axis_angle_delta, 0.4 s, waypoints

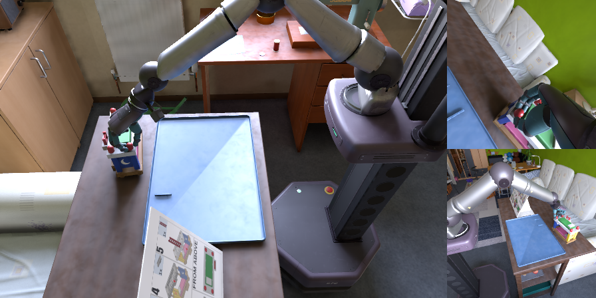R 748 62 145, 2 -2 -100, 92 40 1, 15, tips 15 31 124, 23 61 125, 6 61 125, -10 41 59, -22 40 53. Base. Camera 478 681 872, -1 -63 -77, -100 2 -1

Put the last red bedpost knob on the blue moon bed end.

position: -1.3 -0.2 5.9; gripper: 3.7; thumb: 0.0 -1.1 0.0; index: 0.0 1.1 0.0; middle: 0.0 1.3 0.0; ring: 0.0 -0.1 0.4; little: 0.0 0.0 0.3
base: 0.0 0.0 0.0
